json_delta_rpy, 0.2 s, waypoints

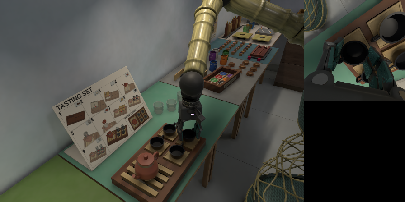R 654 114 837, 0 0 -100, 97 24 0, 57. Camera 679 811 1460, 14 -82 -56, -99 -14 -4

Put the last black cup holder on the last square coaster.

{"arm": {"position": {"x": 0.1, "y": -1.6, "z": -6.2}, "rotation": {"roll": 0.0, "pitch": 0.0, "yaw": 1.5}, "grip": 0.46}}
